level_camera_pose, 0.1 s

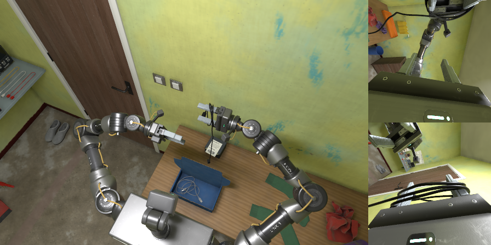R 26 907 603, -91 1 41, -1 -100 0, 79. L -59 965 510, 92 0 -40, -11 -96 -26, 61. Base. Camera 1793, -4 85 52, 100 5 0
R507727401409501541499400500079 L485741378592500460489404474061 B500500500

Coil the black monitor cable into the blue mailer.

R505719399409501541499400500080 L485749382592500460506401513061
